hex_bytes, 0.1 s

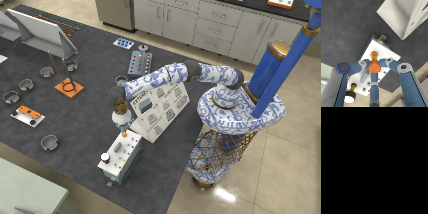R -150 907 588, -1 100 0, 91 1 -41, 21, tips 0 -18 146, 16 9 146, -16 9 146. Base. Camera 1924, 3 78 63, 100 -4 0

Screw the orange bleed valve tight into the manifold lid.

80A7F7824800800800F52800800800800800800800800800800800800
